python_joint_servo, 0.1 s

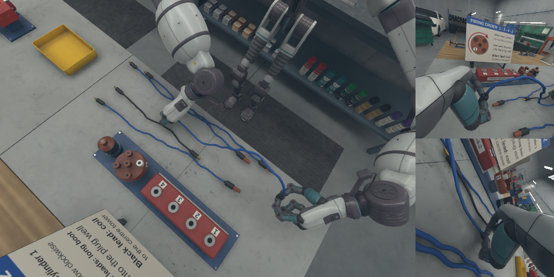R joints 117 21 -114 95 46 -88 73, 785 -81 15, -1 -55 -84, 100 -2 -1, 2, tips 24 42 133, 27 74 135, 9 56 78. L joints 75 66 -48 82 111 -49 10, 801 425 128, -1 -69 -72, -100 2 -1, 4, tips 24 -42 133, 26 -77 135, 9 -56 79. Torso joints 465. Base. Camera 994 231 719, -31 -16 -94, -64 77 8
right.servo_j([2.037, 0.371, -1.994, 1.660, 0.804, -1.538, 1.279])
right.gripper.move(0.002)
right.move_thumb(0.024, 0.042, 0.133)
right.move_index(0.027, 0.074, 0.135)
right.move_middle(0.009, 0.056, 0.078)
left.servo_j([1.302, 1.154, -0.840, 1.437, 1.941, -0.847, 0.181])
left.gripper.move(0.004)
left.move_thumb(0.024, -0.042, 0.133)
left.move_index(0.026, -0.077, 0.135)
left.move_middle(0.009, -0.056, 0.079)
torso.move(0.465)
base.move(0.000, 0.000, 0.000)

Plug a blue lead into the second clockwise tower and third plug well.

right.servo_j([2.026, 0.441, -1.948, 1.699, 0.802, -1.446, 1.316])
right.gripper.move(0.000)
right.move_thumb(0.025, 0.048, 0.131)
right.move_index(0.027, 0.068, 0.133)
right.move_middle(0.009, 0.056, 0.079)
left.servo_j([1.270, 1.139, -0.805, 1.441, 2.020, -0.830, 0.178])
left.gripper.move(0.000)
left.move_thumb(0.025, -0.051, 0.129)
left.move_index(0.028, -0.067, 0.130)
left.move_middle(0.009, -0.055, 0.079)
